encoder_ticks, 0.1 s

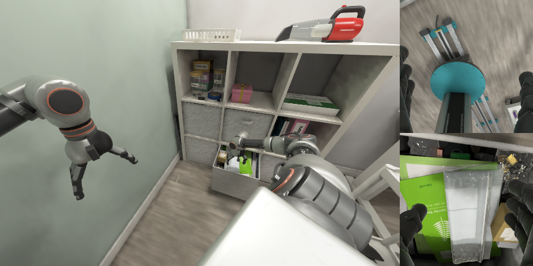R joints 17 72 -45 77 74 -59 -37, 425 -709 391, 3 -4 -100, 78 62 0, 97, tips 0 -58 145, 23 57 147, 0 57 147, -23 57 147. L joints 93 8 -73 84 -89 108 -13, 483 -29 814, 0 0 -100, 0 -100 0, 126, tips 0 76 145, 23 -74 147, 0 -74 147, -23 -74 147. Torso joints 399. Base. Camera 114 -59 1145, 59 -55 -59, -68 -73 0
2239,2863,1537,2928,2893,1380,1631,97,0,-58,145,23,57,147,0,57,147,-23,57,147,3104,2141,1222,3005,1035,3276,1895,126,0,76,145,23,-74,147,0,-74,147,-23,-74,147,399,0,0,2048

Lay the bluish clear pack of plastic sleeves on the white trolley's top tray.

2265,2811,1534,2843,2881,1382,1586,98,0,-58,145,23,57,147,0,57,147,-23,57,147,3104,2141,1222,3005,1035,3276,1895,126,0,76,145,23,-74,147,0,-74,147,-23,-74,147,399,0,0,2048
